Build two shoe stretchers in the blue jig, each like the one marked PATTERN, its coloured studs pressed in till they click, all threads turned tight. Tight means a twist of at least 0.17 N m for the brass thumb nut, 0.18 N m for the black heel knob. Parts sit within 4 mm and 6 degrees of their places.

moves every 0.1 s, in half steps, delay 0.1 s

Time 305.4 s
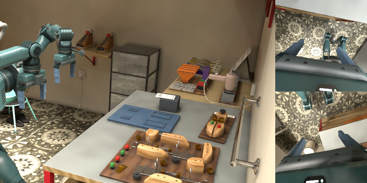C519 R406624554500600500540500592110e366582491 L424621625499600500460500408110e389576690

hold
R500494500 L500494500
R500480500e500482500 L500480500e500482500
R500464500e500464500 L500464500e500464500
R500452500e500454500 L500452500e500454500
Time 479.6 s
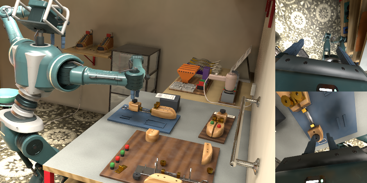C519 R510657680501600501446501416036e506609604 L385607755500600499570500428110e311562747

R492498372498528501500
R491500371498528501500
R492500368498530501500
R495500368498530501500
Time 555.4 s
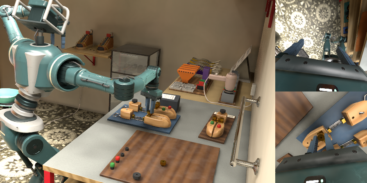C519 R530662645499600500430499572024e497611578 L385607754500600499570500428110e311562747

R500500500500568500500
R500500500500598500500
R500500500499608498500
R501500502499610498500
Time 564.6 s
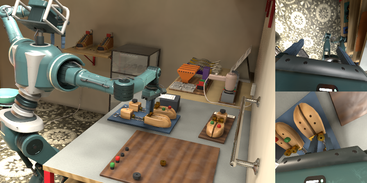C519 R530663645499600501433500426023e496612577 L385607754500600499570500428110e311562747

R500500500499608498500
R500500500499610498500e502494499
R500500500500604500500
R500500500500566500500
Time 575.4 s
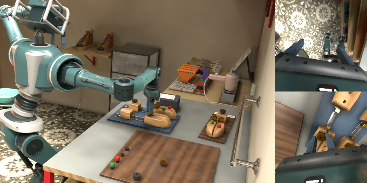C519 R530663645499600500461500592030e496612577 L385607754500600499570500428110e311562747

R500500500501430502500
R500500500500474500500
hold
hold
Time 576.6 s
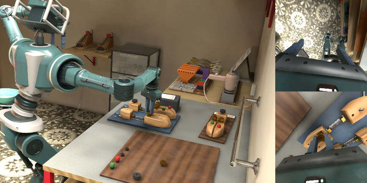C519 R530663645499600500443499582024e497612577 L385607754500600499570500428110e311562747

R500500500499612498500
R500500500499610498500
R500500500500610500500
R500500500500612500500
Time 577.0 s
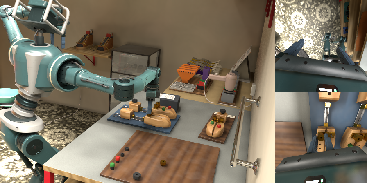C519 R530663645499600500519500598023e496612577 L385607754500600499570500428110e311562747

R500500500499612498500
R500500500499610498500e503494501
R500500500499610498500
R500500500500610500500
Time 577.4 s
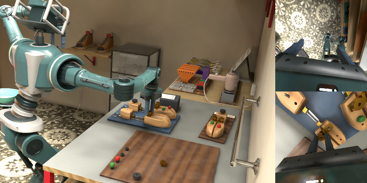C519 R530663645499600500585500553023e496612577 L385607754500600499570500428110e311562747

R500500500500610500500
R500500500499612498500
R500500500497612499500
R500500500497610499500
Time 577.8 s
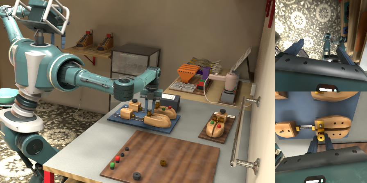C519 R530663645499600501597501474023e496612577 L385607754500600499570500428110e311562747

R500500500499610498500
R500500500499608498500
R500500500499610498500e503494501
R500500500499612498500
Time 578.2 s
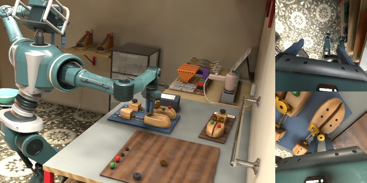C519 R530663645499600501548501412023e496612577 L385607754500600499570500428110e311562747

R500500500499612498500
R500500500497612499500
R500500500497610499500
R500500500497612499500
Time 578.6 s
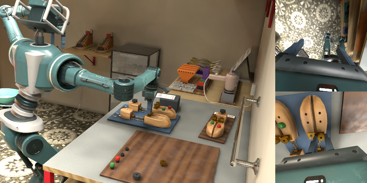C519 R530663645499600501469500405023e496612577 L385607754500600499570500428110e311562747

R500500500500612500500
R500500500500612500500
R500500500500610500500
R500500500497610499500e503494501
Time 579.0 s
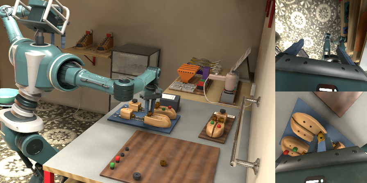C519 R530663645499600501409500458023e496612577 L385607754500600499570500428110e311562747

R500500500497604499500
R500500500500568500500
hold
R500500500500504500500
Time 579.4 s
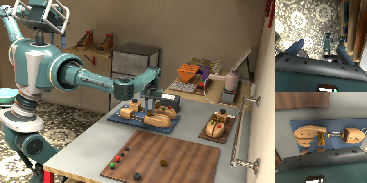C519 R530663645499600501401499516023e496611577 L385607754500600499570500428110e311562747

hold
hold
R500500500500450500510
R500500500500400500507
R500500500501380502500
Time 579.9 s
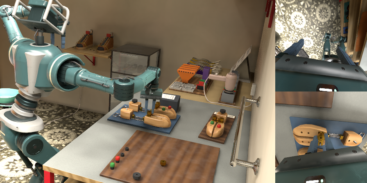C519 R530663645499600500400499492028e496611577 L385607754500600499570500428110e311562747

R500500500501382502500
R500500500501380502500
R500500500500380500500
R500500500502378499500
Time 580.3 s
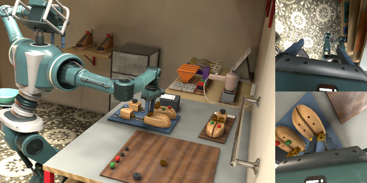C519 R530663645499600500443499418030e497612577 L385607754500600499570500428110e311562747

R500500500501380502500
R499500498501380502500e502494499
R500500500501380502500
R500500500502380499500
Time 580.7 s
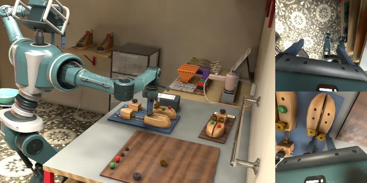C519 R530663645499600500527501404030e497612578 L385607754500600499570500428110e311562747

R500500500503380501500
R500500500501378502500
R500500500500380500500
R500500500500380500500
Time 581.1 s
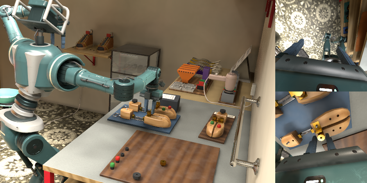C519 R530663645499600500592501460030e496612577 L385607754500600499570500428110e311562747

R500500500501378502500
R500500500501380502500
R500500500501388502500e500494500 Le500502500
R500500500500430500500
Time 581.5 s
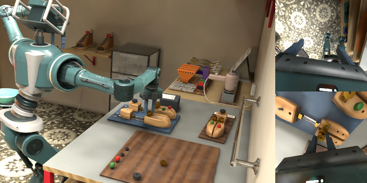C519 R530663645499600500589501546030e496612577 L385607754500600499570500428110e311562747

R500500500500474500500
R500500500
hold
R500500500500500500485
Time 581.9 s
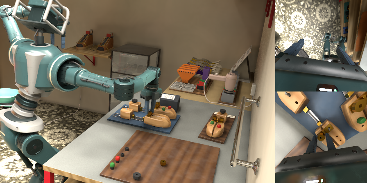C519 R530663645499600500577501563030e497611577 L385607754500600499570500428110e311562747

hold
hold
hold
hold
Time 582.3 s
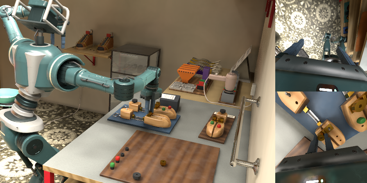C519 R530663645499600500577501563022e497611577 L385607754500600499570500428110e311562747

hold
R500500500500508500500
R500500500500544500500
R500500500500584500500
R500500500499604498500
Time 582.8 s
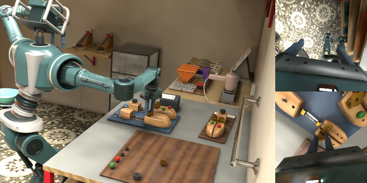C519 R530663645499600500589501545022e497611577 L385607754500600499570500428110e311562747

R500500500499608498500
R500500500499608498500
R500500500499608498500
R500500500499608498500
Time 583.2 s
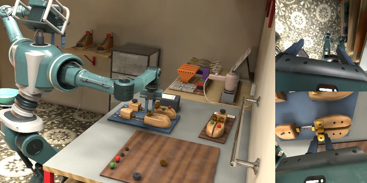C519 R530663645499600501595501469022e496612577 L385607754500600499570500428110e311562747

R500500500499608498500
R500500500499608498500e502494499
R500500500497608499500
R500500500497608499500
